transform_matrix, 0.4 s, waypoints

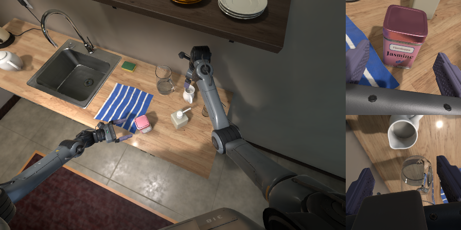R 638 -242 236, 15 2 -99, -70 71 -9, 94. L 493 180 120, 15 -90 -41, -99 -17 0, 94. Base. Camera 214 -15 881, 35 -10 -93, -28 -96 0
right matrix: -0.696 -0.701 0.153 0.638 -0.707 0.707 0.023 -0.242 -0.124 -0.093 -0.988 0.236; gripper: 0.094
left matrix: 0.068 -0.986 0.153 0.493 -0.404 -0.167 -0.899 0.180 0.912 -0.001 -0.410 0.120; gripper: 0.094
base: 0.000 0.000 0.000

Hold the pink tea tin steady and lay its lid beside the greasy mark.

right matrix: -0.325 -0.899 0.294 0.647 -0.946 0.311 -0.094 -0.187 -0.007 -0.309 -0.951 0.254
left matrix: 0.068 -0.986 0.153 0.492 -0.404 -0.167 -0.899 0.180 0.912 -0.001 -0.410 0.120
